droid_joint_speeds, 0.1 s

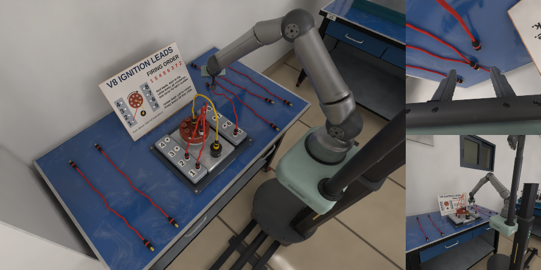R joints -2 42 13 97 -70 37 -73, 676 27 909, 46 -36 -81, 63 77 1, 55. Torso joints 526. Base. Camera 12 725 1768, 41 -39 -82, -69 -72 0

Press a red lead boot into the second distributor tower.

[-0.12, 0.16, -0.34, 0.04, -0.91, -0.52, 0.42, 0.50, 0.000, 0.000, 0.000, 0.00]
